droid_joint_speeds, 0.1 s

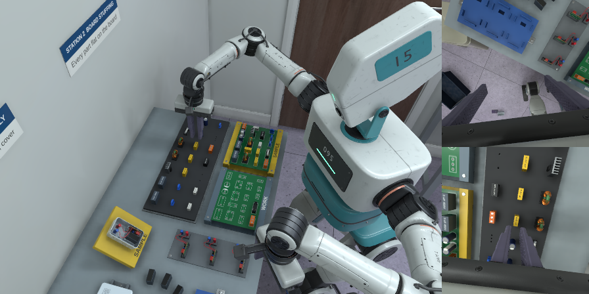R joints 125 69 -120 103 -77 90 -24, 428 -384 57, 0 1 -100, 82 -57 -1, 19. L joints 127 48 -102 97 -64 102 -131, 436 250 190, 0 0 -100, 0 -100 0, 128. Torso joints 256. Base. Camera 659 508 1040, -23 -62 -75, -94 34 0

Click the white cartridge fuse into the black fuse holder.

[-0.14, 0.13, -0.02, -0.58, -0.12, 0.00, -0.68, 0.85, 0.01, -0.01, 0.00, -0.01, 0.01, 0.01, 0.00, 0.00, -0.003, 0.000, 0.000, 0.00]
